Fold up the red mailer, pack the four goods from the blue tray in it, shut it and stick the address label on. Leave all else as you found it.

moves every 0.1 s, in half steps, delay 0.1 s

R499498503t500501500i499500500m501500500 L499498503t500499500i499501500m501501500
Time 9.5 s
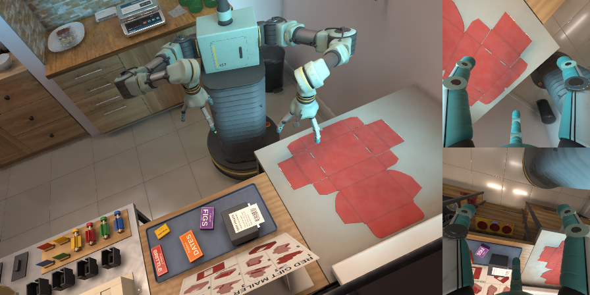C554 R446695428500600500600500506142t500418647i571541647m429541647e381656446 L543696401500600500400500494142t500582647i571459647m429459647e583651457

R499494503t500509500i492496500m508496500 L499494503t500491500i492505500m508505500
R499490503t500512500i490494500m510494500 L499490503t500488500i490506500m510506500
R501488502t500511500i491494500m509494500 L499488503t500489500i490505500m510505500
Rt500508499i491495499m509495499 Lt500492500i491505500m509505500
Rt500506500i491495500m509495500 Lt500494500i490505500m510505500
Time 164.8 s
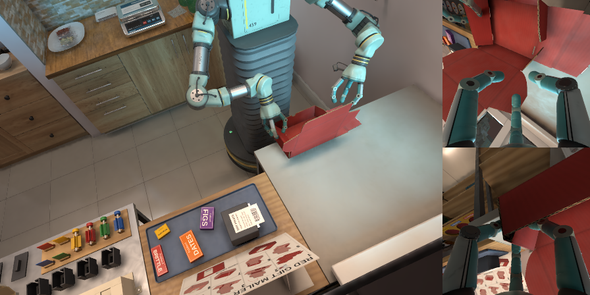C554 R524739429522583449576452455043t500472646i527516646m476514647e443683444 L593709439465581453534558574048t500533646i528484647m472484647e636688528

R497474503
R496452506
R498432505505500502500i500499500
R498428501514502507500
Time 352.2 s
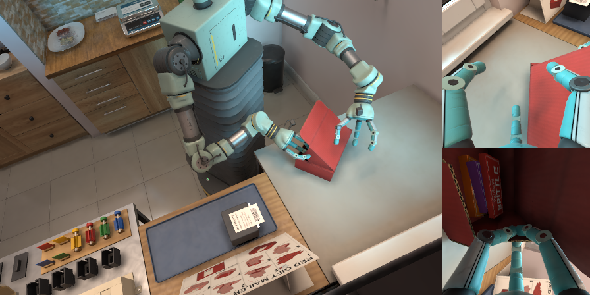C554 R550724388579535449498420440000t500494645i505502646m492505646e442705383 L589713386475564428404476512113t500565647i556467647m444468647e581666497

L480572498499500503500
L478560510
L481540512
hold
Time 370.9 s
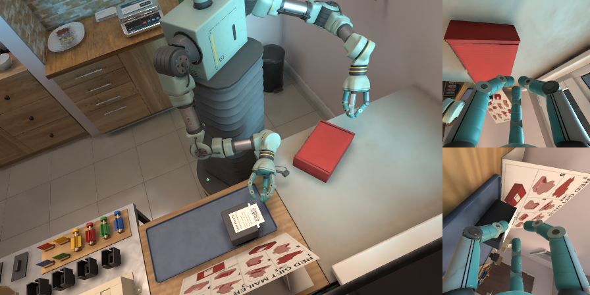C554 R499729348477521405482403484032t500476646i520512647m480512647e442715404 L597707419492581442600506495009t500513647i511494646m489494647e586661522

hold
hold
hold
L496496500
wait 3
R493504479
R488510457
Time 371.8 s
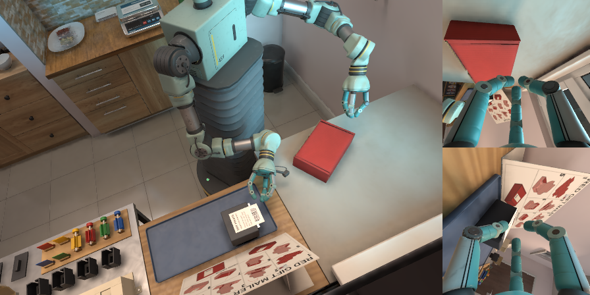C554 R499729348477521405481403484032t500476646i520512647m480512647e442715404 L596707419492581442600506495009t500513647i511494646m489494647e586661522

R483514440
R482516438
R483514442
R485510450
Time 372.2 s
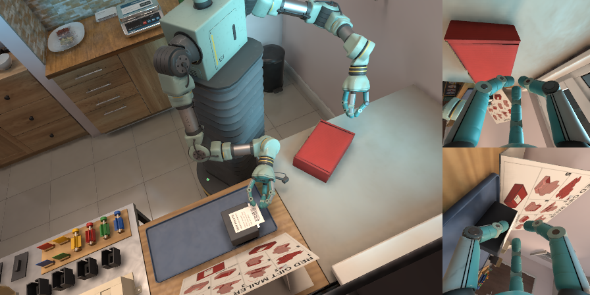C554 R497731340476520405481403484032t500476646i520512647m480512647e440713400 L596707419492581442600506495009t500513647i511494646m489494647e586661522

R488506464
hold
hold
Rt500504500i496498500m504498500
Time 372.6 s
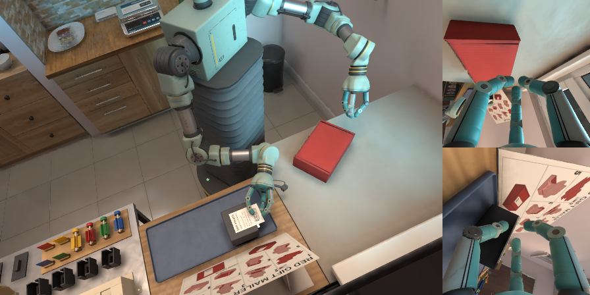C554 R495733334476521405481403484032t500476646i520512647m480512647e439712396 L596707419492581442600506495009t500513647i511494646m489494647e586661522

Rt500505500i495497500
Rm505497500
Rt500505500i495497500m505497500
Rt500505500i495497500m505497500
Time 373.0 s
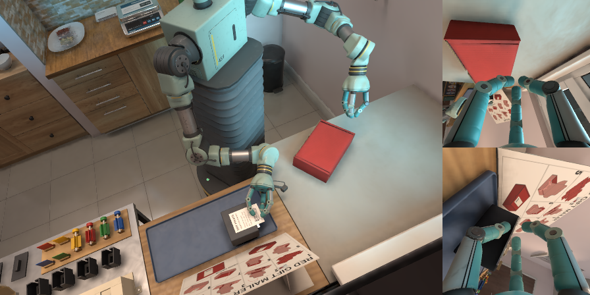C554 R495733334477521405481403484023t500480646i516509647m483510647e439712395 L596707419492581442600506495009t500513647i511494646m489494647e586661522

Ri495497500m505497500
Rt500505500i495497500m505497500
Rt500505500i495497499m505497499
Rt500505500i495497499m505497499
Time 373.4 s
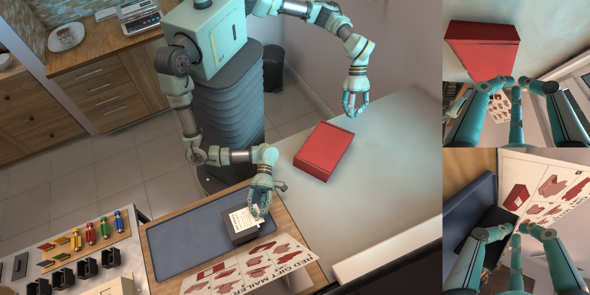C554 R495733334477521405481403484011t500486646i511506647m489506647e439712395 L596707419492581442600506495009t500513647i511494646m489494647e586661522

Rt500505500i495497500m505497500
Rt500505500
Rt500506500i501500500m505497500
Rt500506497i492495495m508494495
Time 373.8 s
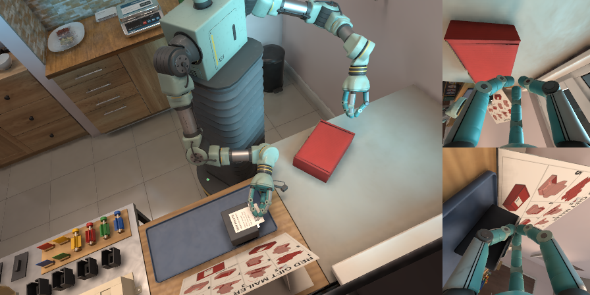C554 R495733334477521405481403483003t500490647i507504648m492505648e439712396 L596707419492581442600506495009t500513647i511494646m489494647e586661522

Rt500516490i479487484m520487484
Rt500524482i470482473m530481471
Rt500527480i468481470m531480469
Rt500526481
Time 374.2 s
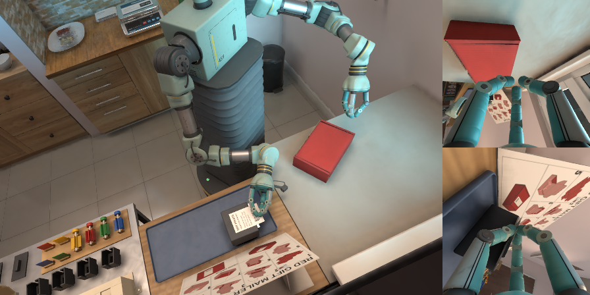C554 R495732334477520405482403484000t500492647i506504646m495504646e439712395 L596707419492581442600506495009t500513647i511494646m489494647e586661522

Rm530481471
hold
Rt500525483
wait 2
R496484502506500484500e494496492
R494466501512500468500e483496490
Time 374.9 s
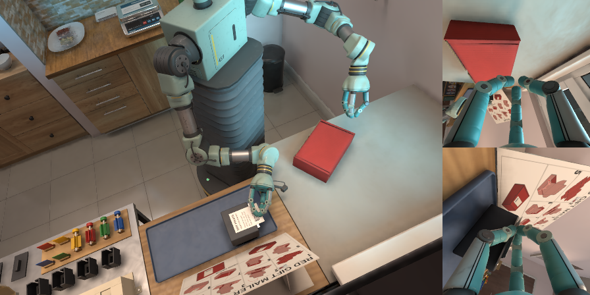C554 R495732333477520405481403484000t500493646i505504646m495504646e439712395 L596707419492581442600506495009t500513647i511494646m489494647e586661522

R491450500515500459500e476496491
R492438501515500459500e478498494
R497428503510496472500e488496492
R507424512506490484500e493496490
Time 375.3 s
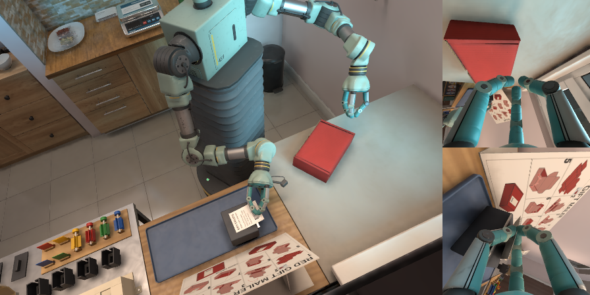C554 R494726334482531407463410477000t500493646i505503646m495504646e435711394 L596707419492581442600506494009t500513647i511494646m489494647e586661522

R531430532502470495500e489490481
R556440554500450500500e479484468
R578454573499432503500e470474450
R588466586498420505500e469464435
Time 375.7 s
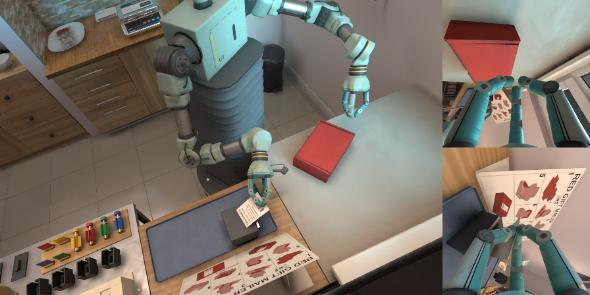C554 R501716339499534406464412469000t500493646i505503646m495504646e433710392 L596707419492581442600506495009t500513647i511494646m489494647e586661522

R593476593498414505500e473454422
R594482595499412507500e480446415
R594486596499410507500e490438411
R592488597499410507500e498432409
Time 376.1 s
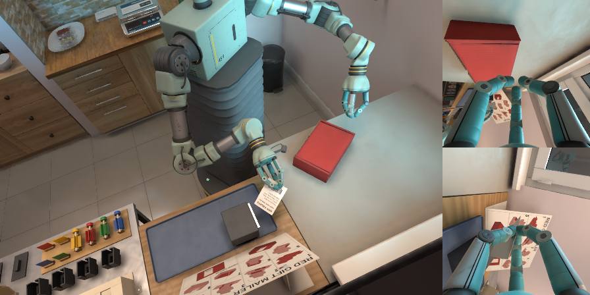C554 R516712352539533414483411458000t500493646i505503646m495504646e428704382 L596707419492581442600506495009t500513647i511494646m489494647e586661522

R591492598500410504500e505426411
R589496599500410504500e510424413
R585498600500408504500e519420418
R583500601498408505500e528422424
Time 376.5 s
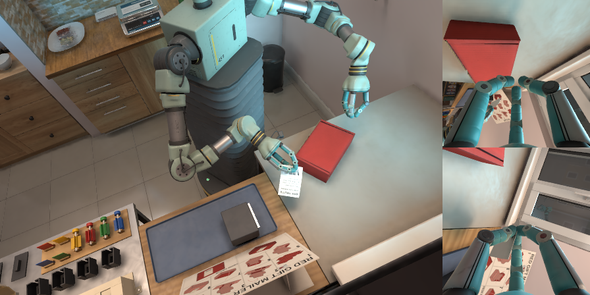C554 R532711368573534441506410456000t500493646i505503646m495504646e428694369 L596707419492581442600506495009t500513647i511494646m489494647e586661522

R581502602499408507500e540422430
R582506604499408507500e552424438 L497498497
R583506606501408506500e568424446 L487510480
R582508604500410504500e584422453 L475526458
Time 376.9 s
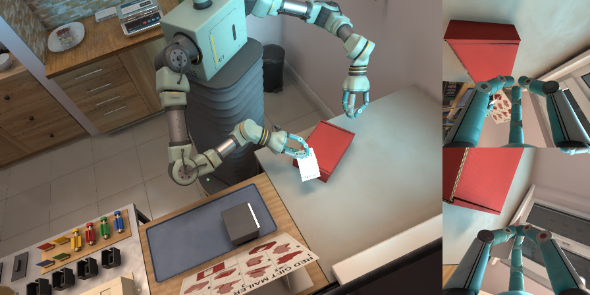C554 R546712385591537480529411465000t500493646i505503646m495504646e433684359 L596707419492581442600506495009t500513647i511494646m489494647e586661522

R579506601500412504500 L464538442
R572506591500420504500 L462542438499498498500
R551502563500442504500 L468530453
R529500536
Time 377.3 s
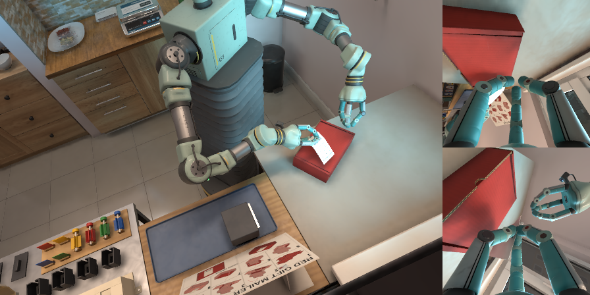C554 R558714402590539522543412482000t500493646i505503646m495504646e447673352 L591713410492581442600505495009t500513647i511494646m489494647e584665515

hold
R501496508500494500500
hold
hold
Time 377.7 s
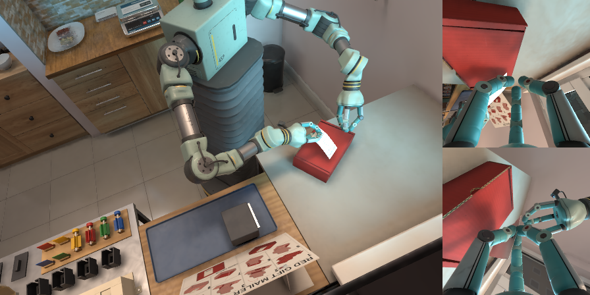C554 R561714405587540530545412486000t500493646i505503646m495504646e453668351 L590714408493581441600505495009t500513647i511494646m489494647e583666512

R500498500
hold
L498498501
hold
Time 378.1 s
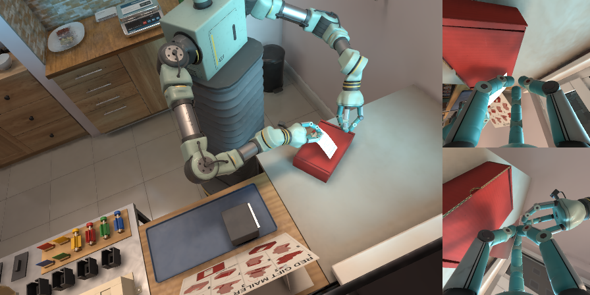C554 R561714405587540531545412486000t500493646i505503646m495504646e453668351 L590714408493581441600505495009t500513647i511494646m489494647e583667512

R499498503503500497500 L494500496
R499502503509500492500 L488506488
R501508502518500486500 L483510481
R501510502521498482500 L479514476
R499516503520498485500 L476516475
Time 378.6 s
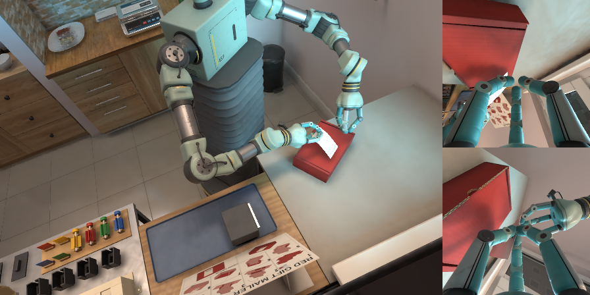C554 R561714405588536532542411483000t500493646i505503646m495504646e451672353 L589715407493581441600505495009t500513647i511494646m489494647e583667511

R499522503514500487500 L475516474
R498530501 L475516474
R498534501 L477516473
R498536501 L478516475
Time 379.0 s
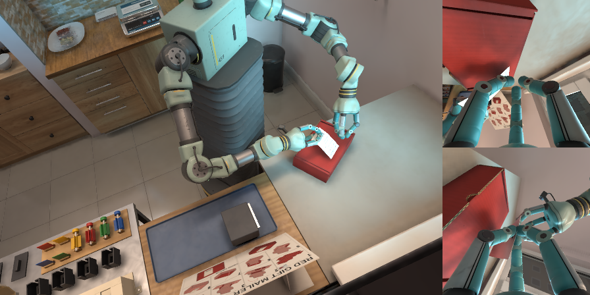C554 R561717406590526536536410475000t500493646i505503646m495504646e446682358 L586718402493581441600505495009t500513647i511494646m489494647e581669507

R498536501 L475516474
R499528503500500500500 L480514480
R496518502 L485508487
hold
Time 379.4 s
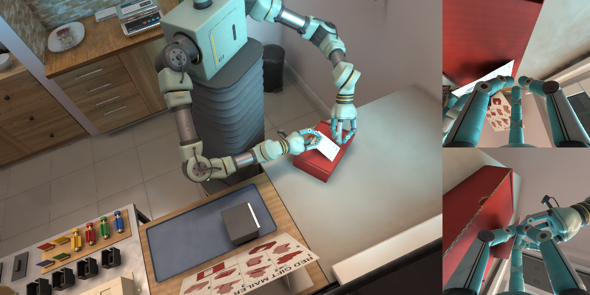C554 R561723405590525535535410475000t500493646i505503646m495504646e445687362 L582721398493581441600505495009t500513647i511494646m489494647e580671503

hold
hold
hold
R497498503 L493502499
R496498506500502500500 L489508494
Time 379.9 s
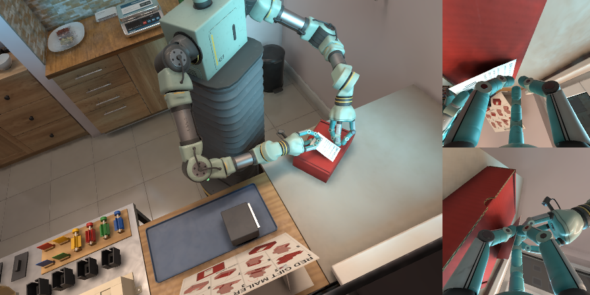C554 R561724405590525535536410475000t500493646i505503646m495504646e444687363 L582722397493581441600505495009t500513647i511494646m489494647e579672502

R494496507 L485514491
R492496508 L484516489
R493496505500502500500 L484520489
L488524492
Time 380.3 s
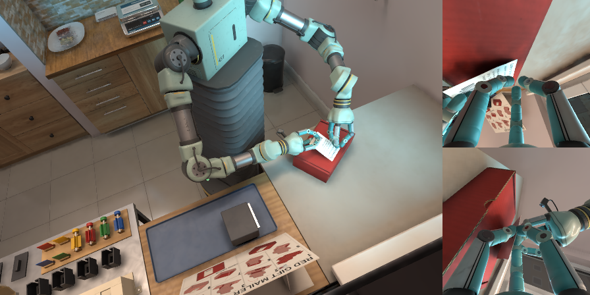C554 R561724406590525535535410474000t500493646i505503646m495504646e444688363 L580724396493581442600505495009t500513647i511494646m489494647e578673501

L491528495
L493526499
L496526500
L498522501
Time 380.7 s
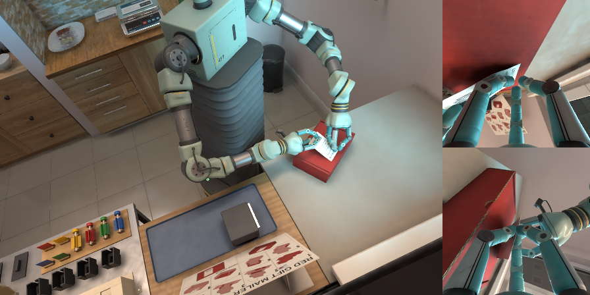C554 R560724406590526534535410474000t500493646i505503646m495504646e443688363 L579728395493581442600505495009t500513647i511494646m489494647e577676499

L499516503
hold
hold
Li505499502
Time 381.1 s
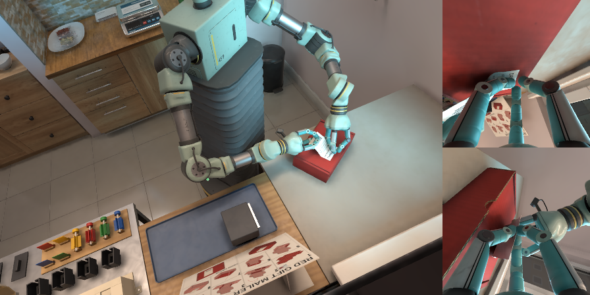C554 R560724406590526534535410474000t500493646i505503646m495504646e443688363 L578731395493581441600505495007t500513647i507494645m489494647e576677499

Li506499503
Li507499503
Rt500519488i475486480m524485480 Li508499504
R501494502t500507496i491495494m509495494 Li509499504
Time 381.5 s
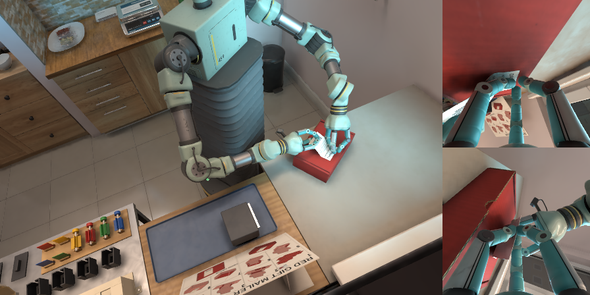C554 R560724406590526534535410474000t500493646i505503646m495504646e444688363 L578731395493581441600505495007t500513647i507494645m489494647e576677499

R501492502t500499500i501500500m499500500 Li510499504
R503490501t500498500i502501500m498501500
Rt500497500i503501500m498502500 Li510498504
R502490499t500497499i503502499m498502499 Li511498504
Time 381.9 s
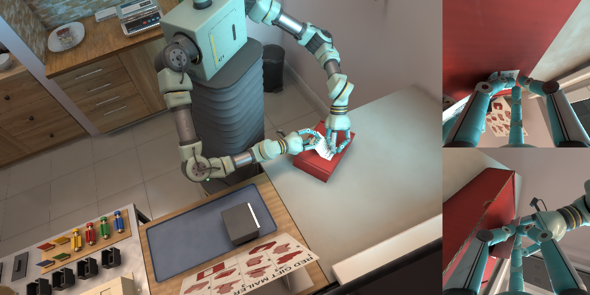C554 R561724406590526534535410474001t500490647i507504646m493504647e444688363 L578731394493581441600505495007t500513647i508494645m489494647e576677499

R502492499t500489500i509505500m491505500
R502490499t500488500i509505501 Li512498504
R502492499t500489500
R502492499t500493499m496502500 Li512497504
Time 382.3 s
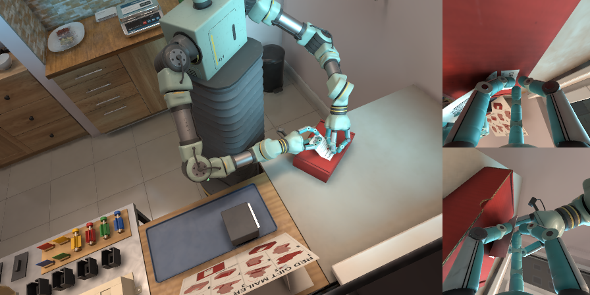C554 R561722406590525534535410474018t500481646i513508646m486508646e444687362 L578731394493581441600505495008t500513647i509494646m489494647e576677499

R501492502t500496500 Li513497505
R491492510t500499500
R481492517t500501501 Li513497505
R471492524t500502501 Li513497505
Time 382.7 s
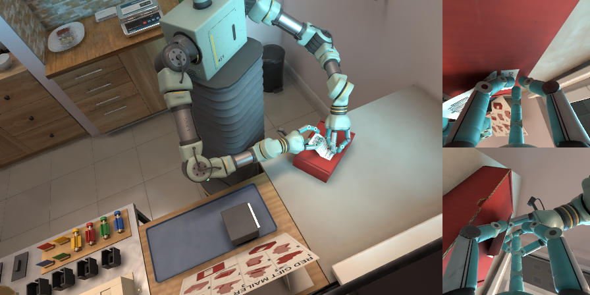C554 R561721406590526534535410474028t500474646i517510647m483510646e445686362 L578731394493581441600505495008t500513647i510494646m489494647e576677499

R465492530t500504500 Li514497504
R462492534t500506499
R461492530t500506499
R453492523497498503500t500505499 Li513499504
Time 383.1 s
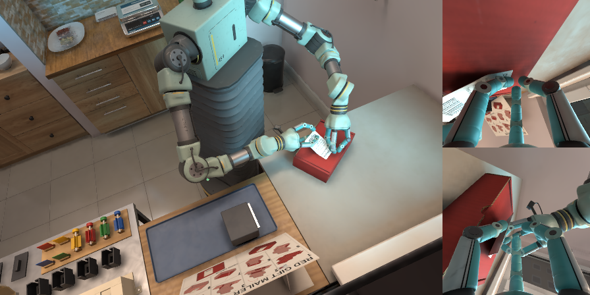C554 R557721409591526534535410474027t500475647i517510647m483510646e441687362 L578730395493581441600505495010t500513647i511492646m489494647e576677499

R449494509492496508500t500502499i499499500
R456488499481492517500t500504498i495497497m505497498
R471482489473488527500t500508497i489493494m511494495
R503480481463484536500t500515493i480489488m520489489
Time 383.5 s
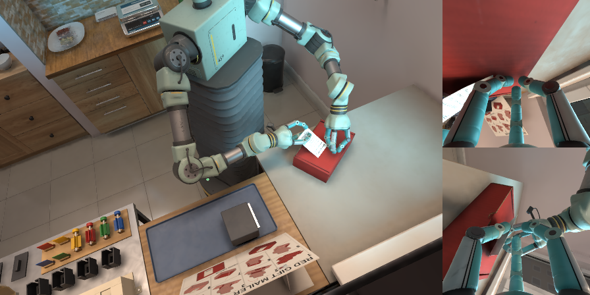C554 R550720412589530535539410478022t500480646i515509646m483510646e438684359 L578730395493581441600505495010t500513647i512493646m489494647e576677499

R532486477456480543500t500518490i477487484m522487484e644330435
R553500477455480546500m517490487
R563516475456482543500t500513492i482491487m517490487 Li511499505
R551518478466486532500t500515492i481490486m519490486
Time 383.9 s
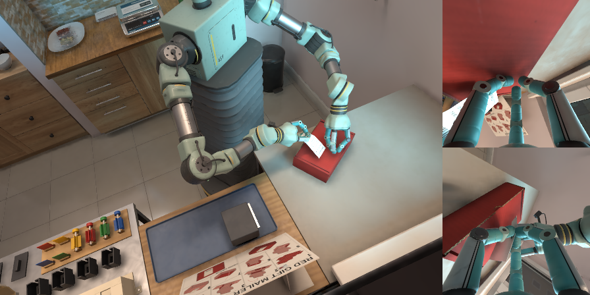C554 R552719409578553534556417500000t500490642i505501640m494503640e455662349 L578730394493581441600505495010t500513647i512493646m489494647e576677499

hold
hold
Ri481490487m519490487
R500498500t500513493i483491488m517491488
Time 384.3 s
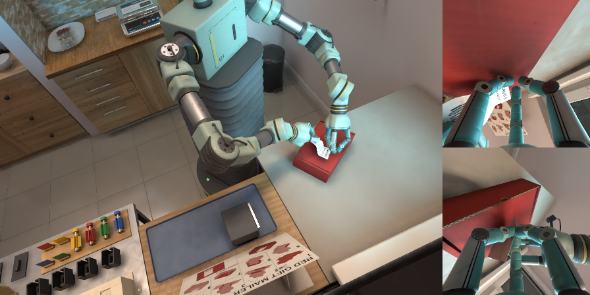C554 R558722406568568530567427515000t500491642i504502641m494503641e471648349 L578730395493581441600505495009t500513647i511493647m489494647e576677499

Rt500511494i484492490m516492490 Li512499503
Rt500510495i486493491m514493491
Rt500508496i488495493m512494493
Rt500506497i491496494m510495494
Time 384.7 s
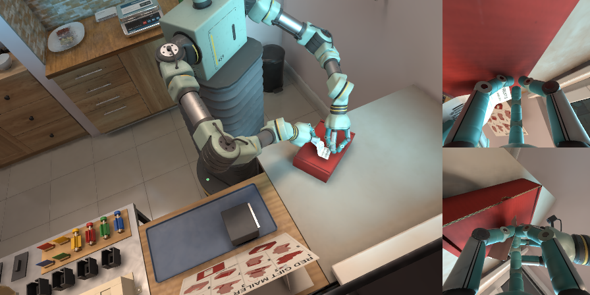C554 R558722406567568530567427515000t500491643i504501642m494502642e472647350 L578730395493581441600505495010t500513647i511493647m489494647e576677499

R501498502t500505498i493497496m508497496
Rt500503498i495498497m506498497
Rt500502499i496499498m504499498
Rt500500499i498500499m503500499
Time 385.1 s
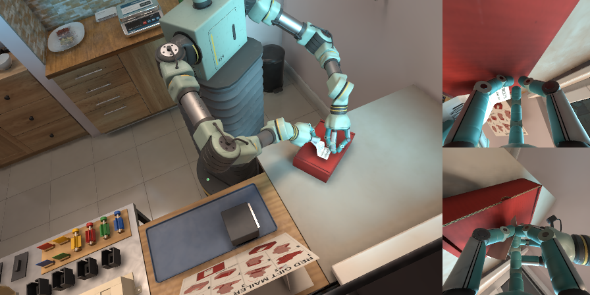C554 R559722406567568530567427515000t500490644i505501642m494503643e472647350 L578730395493581441600505495010t500513647i512493647m489494647e576677499

Ri498501499m502500499
Rt500501500i497500499m503499499
Rt500502500i496499499m504499499 Li511500504
Rt500504499i494498497m506497497 L502504504
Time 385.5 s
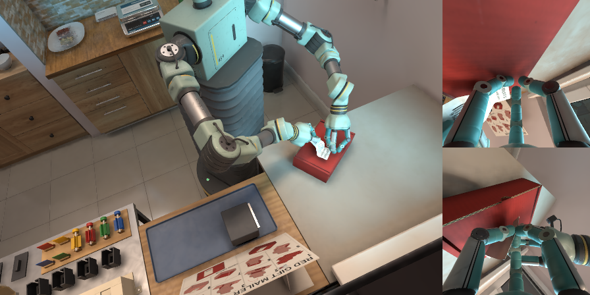C554 R559722406567568530567427515000t500490643i506502643m493503643e472647350 L578730395493581441600505495010t500513647i511493647m489494647e576677499

Rt500503499i495498498m505498497 L504496505
R498498501504502498500t500502500i497499499m503499499 L508488508
R501498502511506491500t500501500i499500500m501500500 L511482510
R501496502519508483500t500500501i500501501m500500501 L513476514
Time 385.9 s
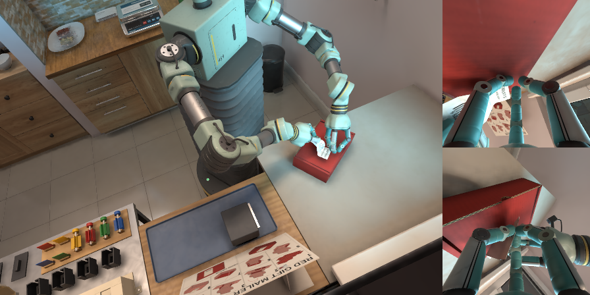C554 R559722406567568530567427515000t500490644i506502643m493504644e472647350 L579730395493581441600505495011t500513647i513493648m489494647e576676499

R501496502525510476500t500499501i501501501m499501501 L513474516i506500501
R502494499527512473500i501501501 L513472516i502500500
R501494497527512471500t500498501i501501501m499501501 L513472516i494500498
R502496495527514471500i502501501 L516472517i491500497
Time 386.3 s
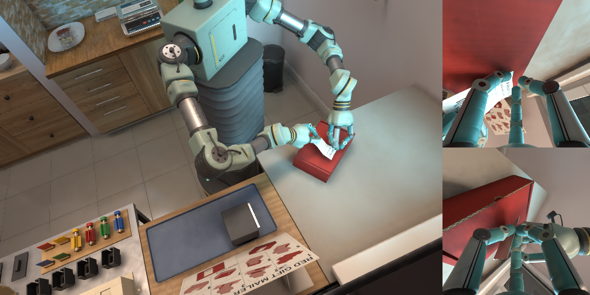C554 R560721407575557534560420503003t500489646i507504645m492505645e463658350 L581727397493581441600505495015t500513647i521494650m489494647e578674501

R503496497528514470500t500497501i505503501m496502501 L517474519
R504496498528514470500i505503501m497502501 L520474520
R502496499528514470500 L520476520i498500499
R501496497526512474500 L517478519
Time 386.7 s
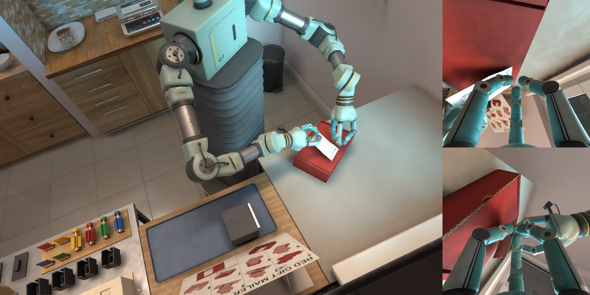C554 R561720406585540535547413486010t500486647i510506646m489506646e452674354 L584723399493581441600505495010t500513647i512493647m489494647e579672504

L510484513
hold
hold
hold
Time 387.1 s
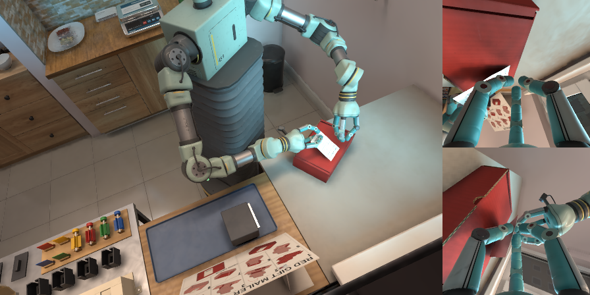C554 R561719406590526535536410475012t500486647i512507646m488507647e445686361 L586721401493581441600505495010t500513647i512493647m489494647e581670506

hold
hold
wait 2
R496498502
hold
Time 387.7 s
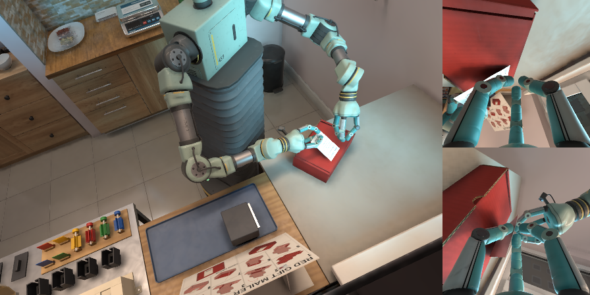C554 R561720406590526534535410474012t500486647i512507646m488507647e444686362 L586721401493581441600505495010t500513647i512493647m489494647e581670506

R496496502
Rt500501500
hold
hold
R499500503t500498500i502501500m497501500 L494500496
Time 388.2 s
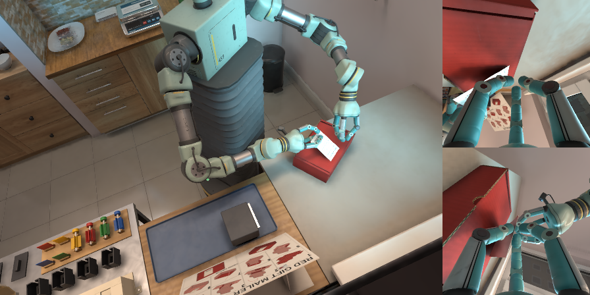C554 R561719406590526534535410474012t500486647i512507646m488507647e444686362 L586721401493581441600505495010t500513647i512493647m489494647e581670506

Rt500488500i509505500m490505500 L490502491
R499502503t500480499i513508500m486508500 L486506489
Rt500480499 L485506487
R496502502t500486499 L485506487
